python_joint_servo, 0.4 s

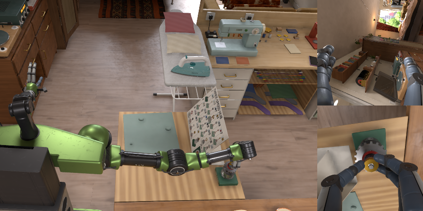R joints 82 68 40 40 -100 106, 254 -911 899, 0 0 -100, -100 -5 0, 17, tips 0 -18 145, 12 15 146, -12 18 147. L joints 0 18 138 0 -87 0, 642 219 1121, 95 0 32, 32 0 -95, 126, tips 0 75 145, 12 -74 147, -12 -74 147. Torso joints 422. Base. Camera -622 -440 2203, 70 -3 -71, 3 -100 7
right.servo_j([1.424, 1.179, 0.706, 0.706, -1.747, 1.843])
right.gripper.move(0.017)
right.move_thumb(0.000, -0.018, 0.145)
right.move_index(0.012, 0.015, 0.146)
right.move_middle(-0.012, 0.018, 0.147)
left.servo_j([0.004, 0.316, 2.407, 0.005, -1.523, -0.001])
left.gripper.move(0.126)
left.move_thumb(0.000, 0.075, 0.145)
left.move_index(0.012, -0.074, 0.147)
left.move_middle(-0.012, -0.074, 0.147)
torso.move(0.422)
base.move(0.000, 0.000, 0.000)

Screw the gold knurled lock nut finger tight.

right.servo_j([1.378, 0.980, 1.116, 0.343, -1.480, 2.671])
right.gripper.move(0.002)
right.move_thumb(0.000, -0.011, 0.142)
right.move_index(0.012, 0.010, 0.145)
right.move_middle(-0.012, 0.010, 0.144)
left.servo_j([0.005, 0.315, 2.408, 0.007, -1.523, 0.000])
base.move(0.000, 0.000, 0.001)
